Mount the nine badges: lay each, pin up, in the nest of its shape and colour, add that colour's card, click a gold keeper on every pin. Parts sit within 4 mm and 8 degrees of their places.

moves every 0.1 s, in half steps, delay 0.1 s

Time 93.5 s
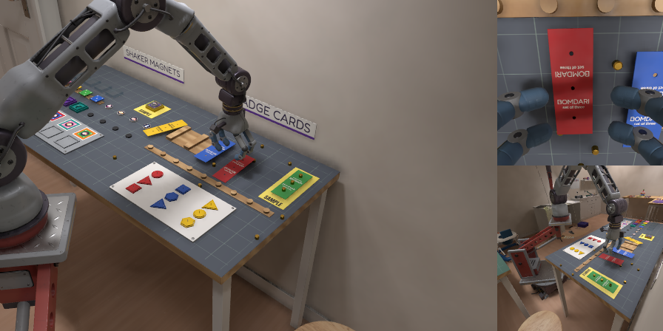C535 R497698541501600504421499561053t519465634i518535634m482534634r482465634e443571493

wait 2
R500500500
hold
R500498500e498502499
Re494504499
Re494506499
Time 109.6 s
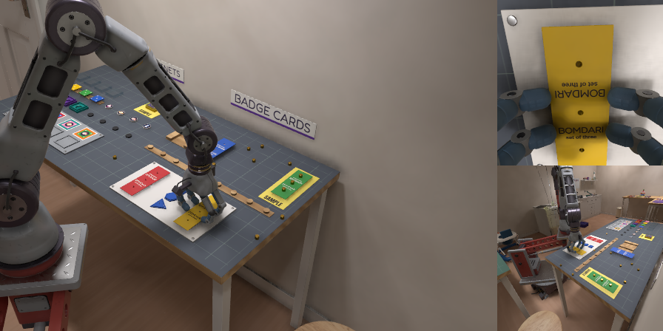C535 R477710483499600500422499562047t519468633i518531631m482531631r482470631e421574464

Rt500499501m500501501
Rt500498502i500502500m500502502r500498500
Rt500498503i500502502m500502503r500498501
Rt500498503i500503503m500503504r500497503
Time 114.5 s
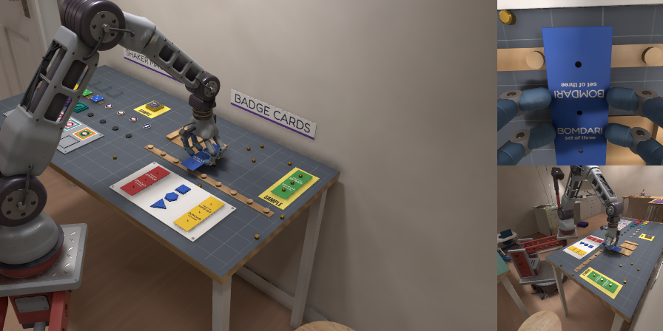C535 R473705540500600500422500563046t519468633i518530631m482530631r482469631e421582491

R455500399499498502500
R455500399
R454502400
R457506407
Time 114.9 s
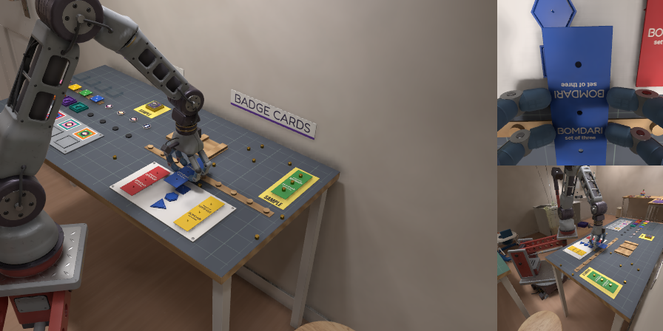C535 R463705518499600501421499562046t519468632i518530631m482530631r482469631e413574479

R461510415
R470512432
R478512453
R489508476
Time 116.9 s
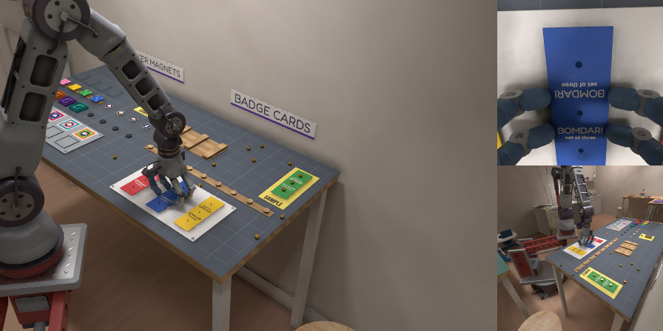C535 R455711500500600498421501562048t519467633i518532631m482532631r482467632e410570471

R500498500t499500500i500498499m500498499r500502498
R500490500t500507495i500493497m500493497r500507496
R498478503500502500500t500511495i500490497m500489497r500511496
R487466513500506500500t500511497i500490499m500490499r500511499
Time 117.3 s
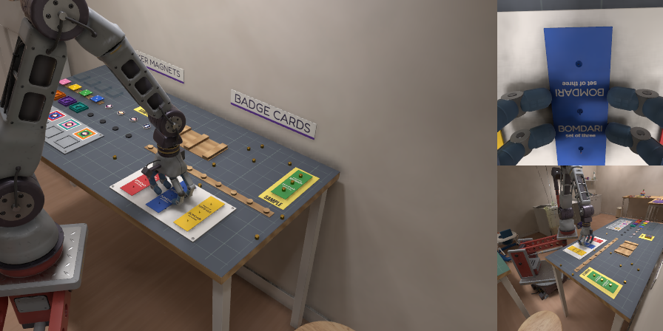C535 R455710500500600498421501562043t518470632i518529631m482529631r482470631e409570471

R474460526500512500500t500506499i500489500m500489500r500511500
R452466550502522501500t500505500i500495500m500495500r500505500
R432478571502530501500t500504500i500495500m500495500r500505500
R420490582502534501500t500501500i500496500m500497500r500504500
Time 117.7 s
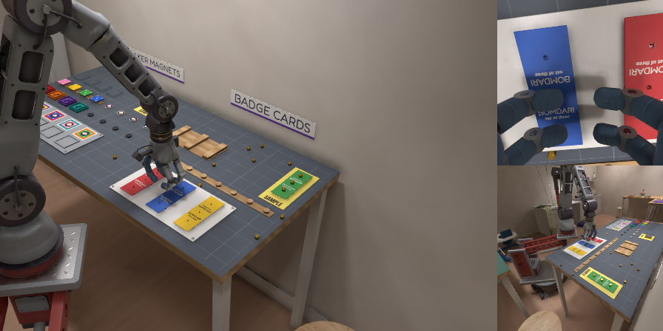C535 R448702508500600498429501571024t518479631i518520631m482519631r482480631e402567470

R417496583502536501500t500502500m500497500
R417500583502536501500t500503500i500498500
R417504583502536501500t500501499i500497499m500497499r500503499
R417510583502536501500t500501500i500500499m500499500r500501500
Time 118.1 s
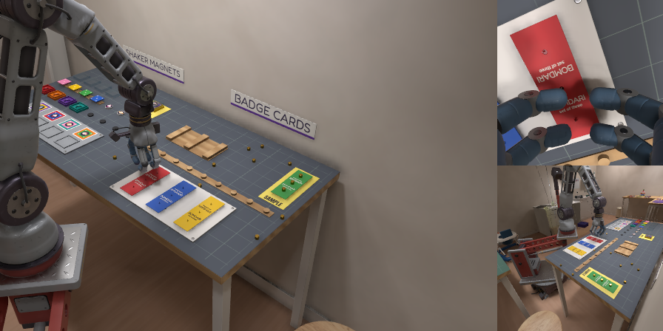C535 R431701525500600498450501587017t518483631i518516631m482516631r482484631e395567475

R419516584502536501500t500501500i500501500r500499500
R422522579502534501500i500501500m500501500r500499500
R430528570502530501500m500501500
R449530551502522501500
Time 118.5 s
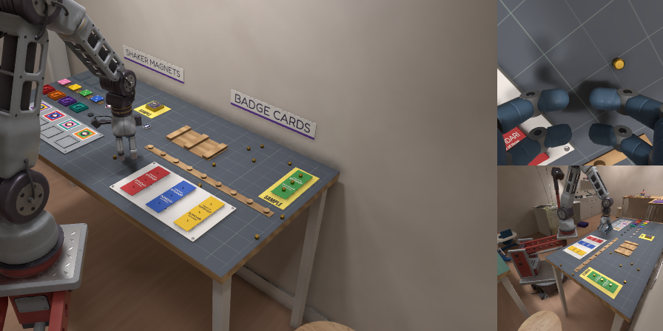C535 R414705541500600499473501596016t518484631i518516630m482515630r482484630e391569485

R467530534502516501500
R485520517
R494508506
hold
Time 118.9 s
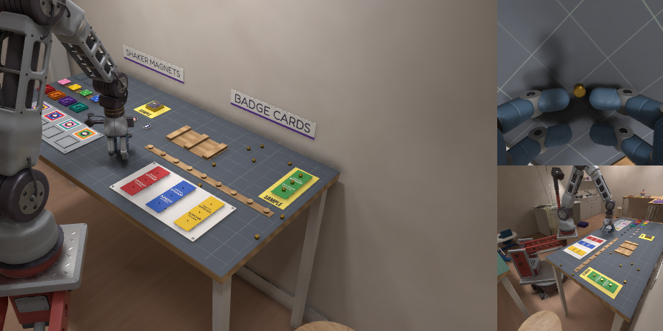C535 R408710548500600499483501598016t518484631i518516630m482516630r482484630e389572493

hold
R502506497500508500500
R502514497500516500500
R502518497
R501516498t500502500i500499500m500498500r500501500
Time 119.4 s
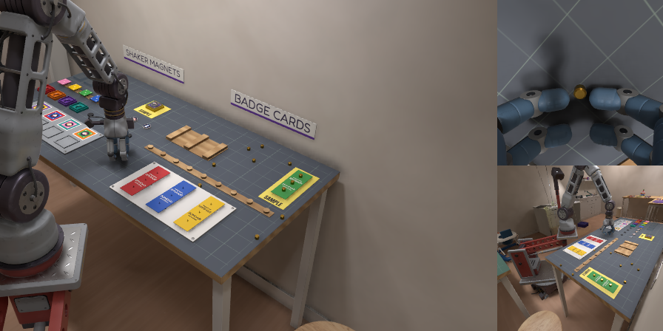C535 R408711547500600499488501599016t518484631i518516630m482516630r482484630e390573493

R500512500t500505500i500495500m500495500r500505500
Rt500505500
R500502500t500504500i500495500m500495500r500505500
Rt500498500i500501500m500495500r500505500
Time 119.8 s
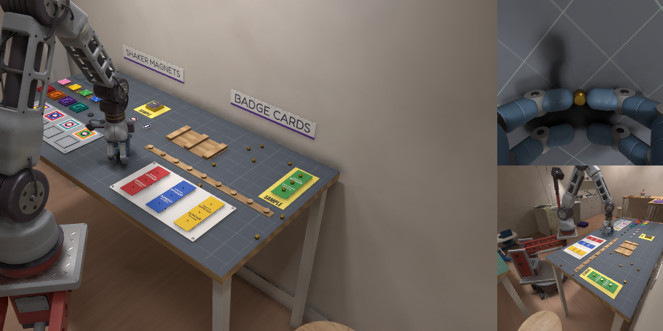C535 R408714547500600499489501599009t518488631i518513630m482512630r482488630e390574495

Rm500495500r500505500
Rm500495500r500505500
Rt500501500i500499500m500499500r500501500
Rt500505498i500493497m500495497r500505497
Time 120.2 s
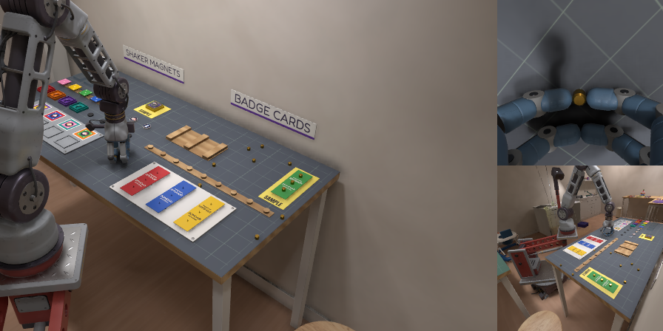C535 R408714547500600499489501599012t518486631i518514631m482507631r482493631e390574495

Rt500503500i500498500m500498500r500502500
R500498500t500502499i500499499m500498499r500502499
R500490500t500505497i500494497m500493496r500507496
R501482498t500508495i500488493m500488492r500512492
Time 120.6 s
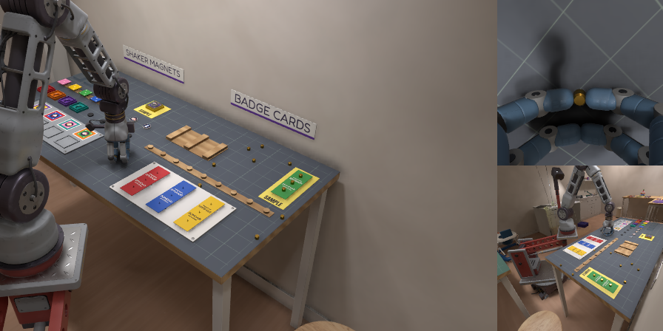C535 R408714547500600499489501599009t518488631i518513631m482507631r482493631e390574495

R506472490500502500500t500508495i500487492m500487491r500513491
R515464476500506500500t500508496i500487493m500487492r500513492
R528464451500510500500
R541470431500512500500
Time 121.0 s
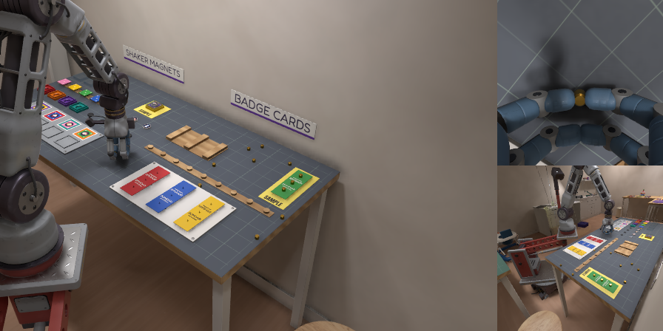C535 R409708545500600500491500600007t518489630i518512630m482506630r482494630e389571490

R549482418500514500500
R552490412500514500500
R551498411498516499500
R550502413498516499500
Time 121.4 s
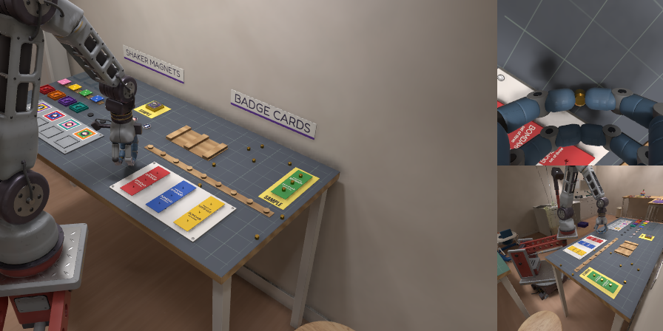C535 R419704529499600500501500600007t518489630i518512630m482506630r482494630e391567477

R547508421498514499500
R542510429498512499500
R532510445498510499500
R522508462
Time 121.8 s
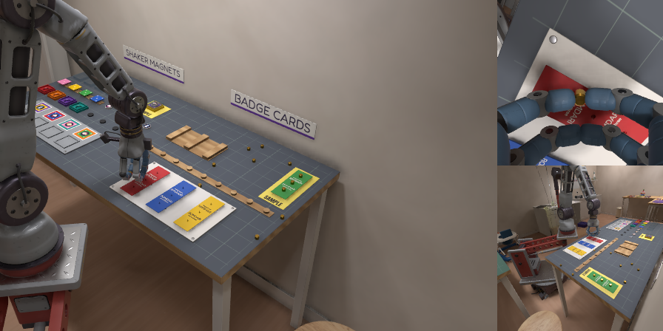C535 R429705512499600500511500599007t518489630i518512630m482506630r482494630e393565470

R512506481
R503502495498502499500
hold
hold
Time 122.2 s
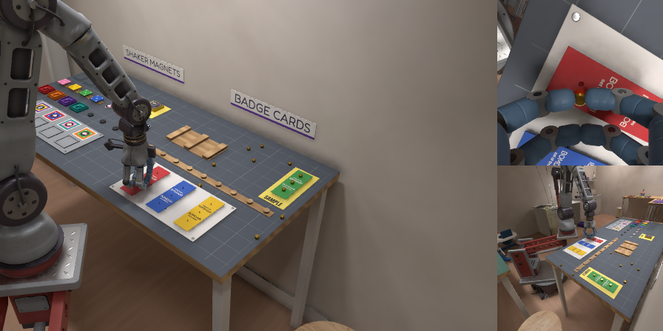C535 R432706507500600500514500599007t518489630i518512630m482506630r482494630e395565469

R497510501501500498500
R492518502
R494518501503500499500
R497514501t500506497i500490494m500490494r500510494
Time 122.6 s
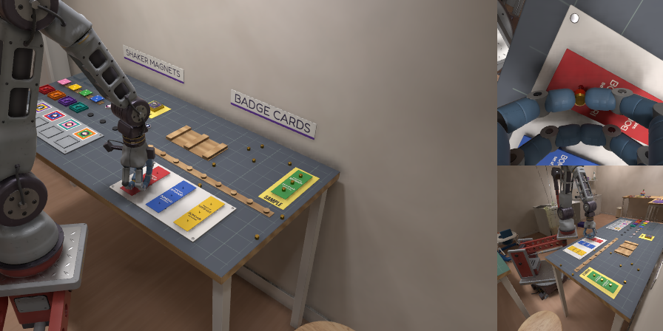C535 R431708507500600500515500599007t518489630i518512630m482506630r482494630e395566470

R500510500t500502499i500496498m500496498r500504498
R499508502t500499500i500500501m500500501r500500501
Ri500501500m500501500r500499500
R500502500t500499500i500501500
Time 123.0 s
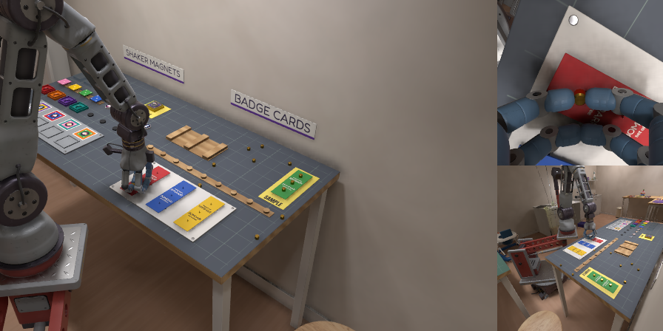C535 R431710507500600501515499599008t518488631i518512630m482506631r482494631e397566471

Ri500501500m500501499r500499499
Rt500497500i500503500m500503500r500497500
Rt500496500i500504500m500503500r500497500
hold
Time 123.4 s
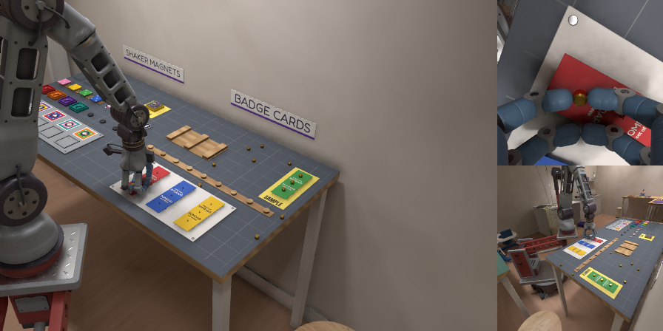C535 R431710507500600501515499599013t518486631i518515630m482509631r482491630e397566471

R500498500t500500499i500501500m500505500r500495500
R500492500497500501500t500502500i500499500
R500486500t500505500i500497500m500496500r500503500
R500484500t500506501i500495500m500495500
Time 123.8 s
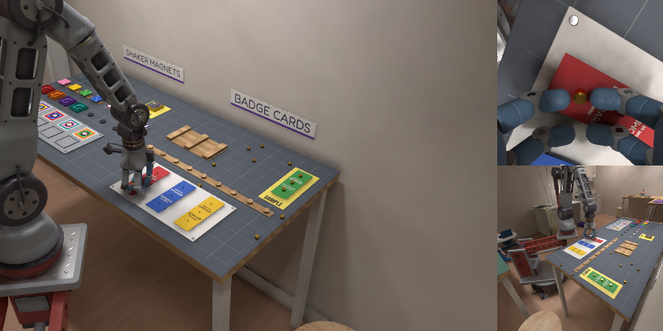C535 R431709507500600500515500599015t518485630i518516630m482513631r482487631e396566471

R500486500t500505500i500495500m500495500
R500494500t500504500i500495500m500495500r500505500
R500502500t500504500i500495500m500496500r500505500
R502506501i500495500
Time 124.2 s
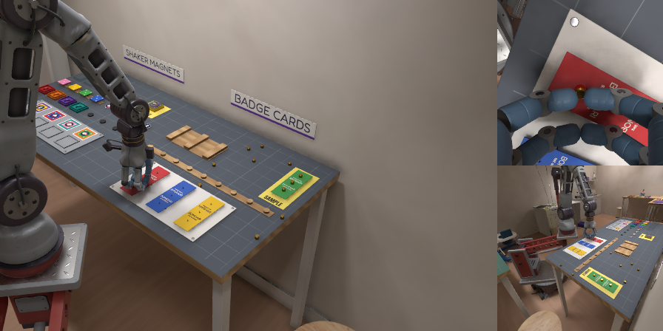C535 R431707507500600500515500599003t518491631i518511631m482507631r482493631e395565469

R500508500t500504500i500495500
R500514500t500500499i500498499m500496498r500504498
R500520500t500508494i500487491m500484489r500516489
R500528500t500515489i500476482m500473477r500527477
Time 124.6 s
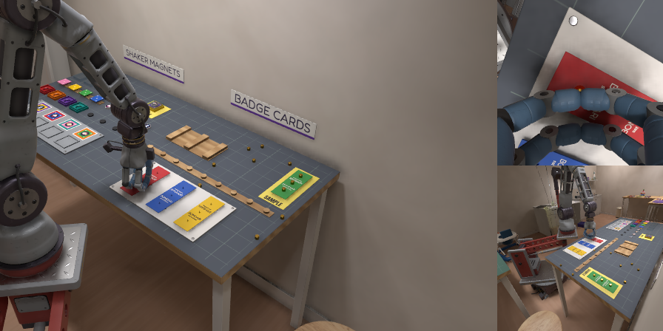C535 R431709507500600500515500599000t518494628i518507629m482506632r482494631e396566470

R498528499t500520485i500470474m500467467r500532467
R498526499t500519488i500471478m500468468r500532468
R498524499m500468469r500531469
hold
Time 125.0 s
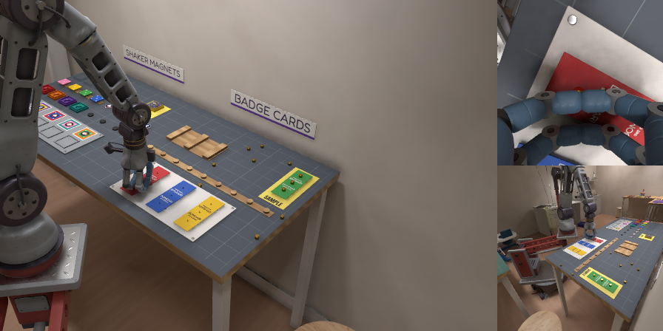C535 R431710507499600500515500599000t518496625i518507626m482505630r482496630e397566472

hold
R498514499
R498502499t500518489i500471479m500469470r500531470
R502482501t500512493i500478486m500476479r500523479
R512462507499504497500t500499499i500495497m500494493r500505493
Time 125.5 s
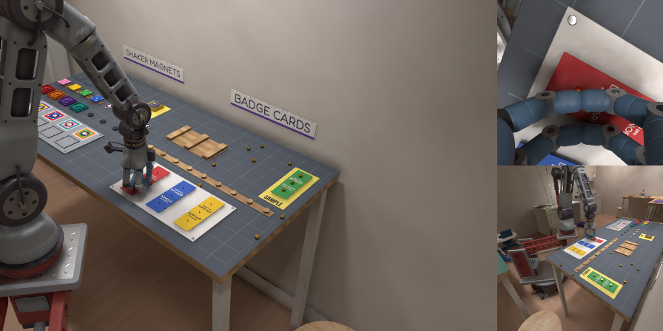C535 R431709507499600500515500599000t518496627i518506628m482505630r482496630e396566471

R542460527499518497500t500489502i500509502m500509500r500490500
R573472546500530500500t500489502i500511502m500511501r500489501
R592488557500536500500
R595494559500538500500i500505501
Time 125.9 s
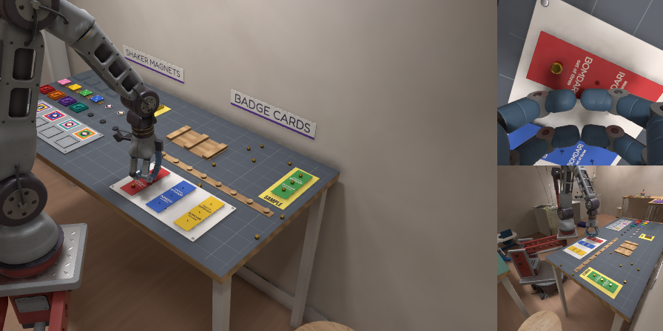C535 R439702513500600500526501597008t518487630i518511629m482511629r482489629e397566470

R597500560500538500500
R597500560501538498500
R596502562501538498500
R594500561501538498500
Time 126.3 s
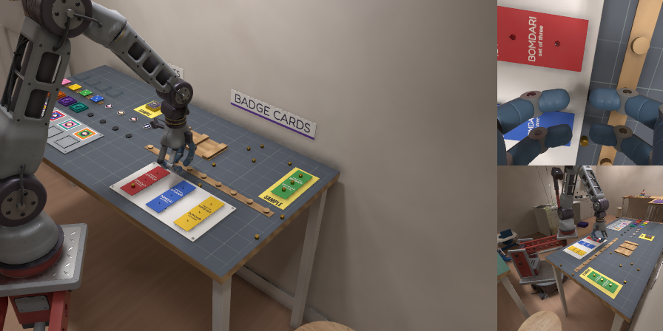C535 R459702525499600499551501586016t518484630i518516630m482516631r482484630e410573480

R596502562501538498500
R596502562501538498500
R593504563500538500500
R593504563500538500500
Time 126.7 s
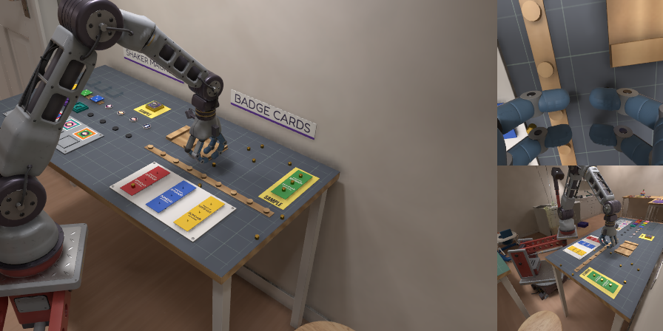C535 R479702539500600499573501568016t518484630i518516630m482516631r482484630e422582489

R593510563501538498500
R593512563499538497500
R592514565499538497500
R592518565501538498500
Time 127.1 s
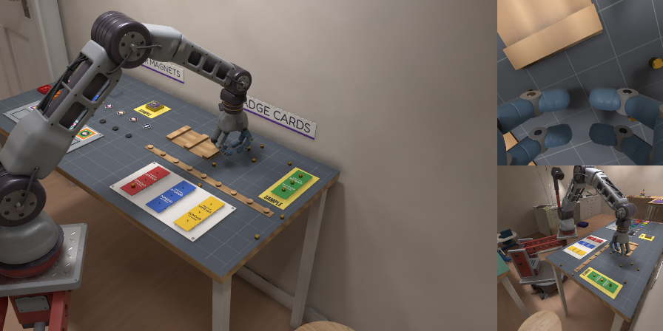C535 R499704552499600499589501545016t518484630i518516630m482516631r482484630e435597499

R586520559501534498500
R578522553501530498500
R562522544501524498500
R544520532501518498500
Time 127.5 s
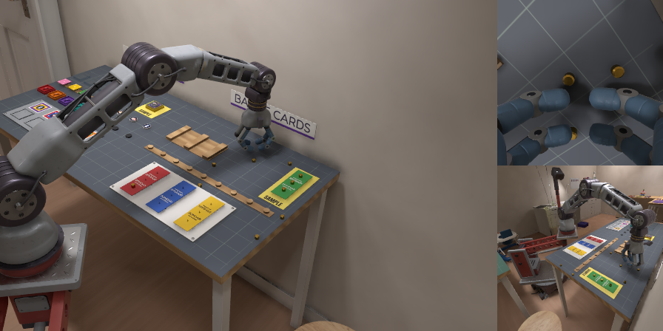C535 R517708565499600498598501521016t518484630i518516630m482516631r482484630e447619508

R523510517501510498500
R507502507
hold
hold
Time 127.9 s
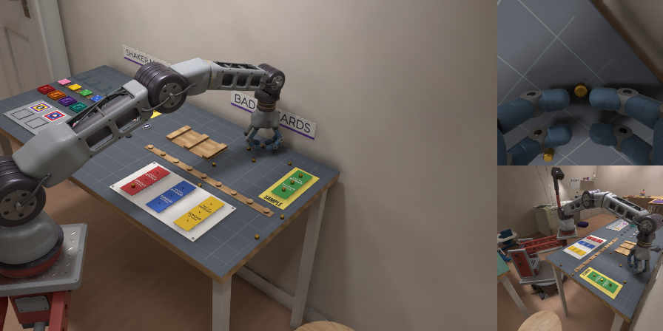C535 R522711569500600499599501513016t518484630i518516630m482516631r482484630e451630511

R500506500503502499500
R502512501503506499500
R502516501
R499516502t500502500i500498500m500498500r500501500
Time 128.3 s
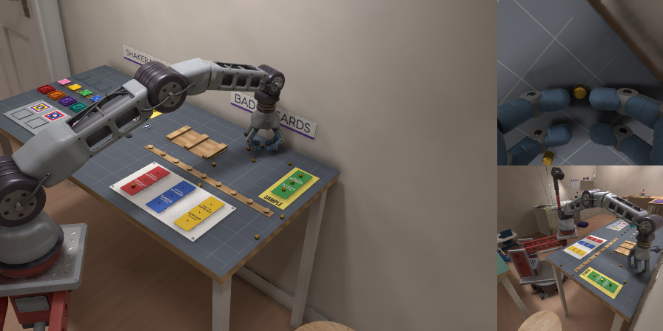C535 R523712569500600500599500511016t518484630i518516630m482516631r482484630e451629510

R499512502t500506500i500495500m500495500r500505500
R500506500
Rt500504500i500495500m500495500r500505500
Rt500498500i500501500m500495500r500505500
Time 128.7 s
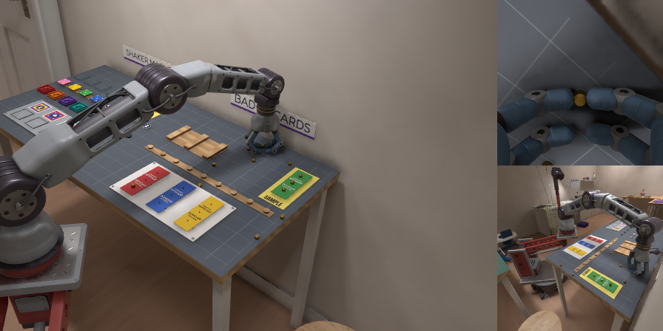C535 R523714569500600500599500510009t518488631i518513631m482512631r482488630e451631511

Rm500495500r500505500
Rm500495500r500505500
Rt500502499i500497499m500498499r500501499
Rt500506497i500491496m500494496r500506496
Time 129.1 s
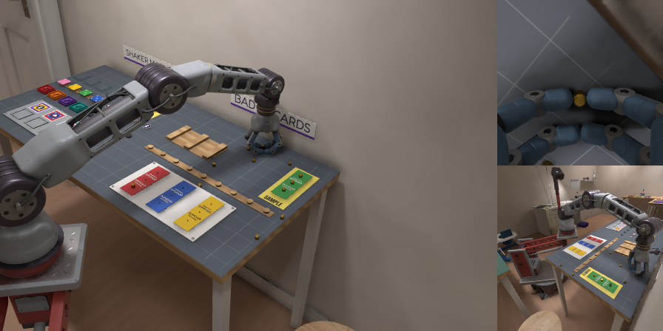C535 R523714569500600500599500510011t518486631i518514631m482507631r482493631e451630511

Rt500502500i500499500m500498500r500502500
R500490500t500502500i500498499m500497499r500503499
R497480498t500505498i500493496m500492496r500507496
R485470486500504500500t500508495i500487493m500487492r500512492
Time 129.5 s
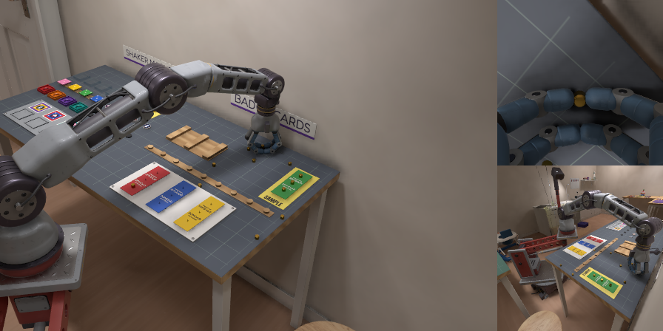C535 R523714569500600500599500510009t518488631i518513631m482506631r482493631e451630511

R471466470500510500500i500487492m500487491r500513491
R451466450500518500500t500509495i500487493m500487492r500513492
R435474434500524500500
R425480424500526500500m500487492
